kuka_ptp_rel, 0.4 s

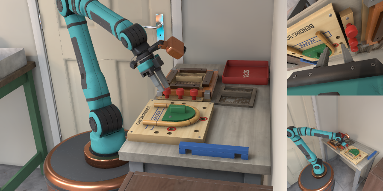R joints 27 -26 130 18 50 -36, 460 -147 70, 51 0 -86, 0 100 0, 36. Camera 1065 -1376 608, -46 80 -38, 88 47 -7

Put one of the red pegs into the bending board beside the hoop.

PTP_REL {A1 -9.90, A2 -1.75, A3 2.13, A4 -12.90, A5 -0.50, A6 26.25}
GRIP(51.6)
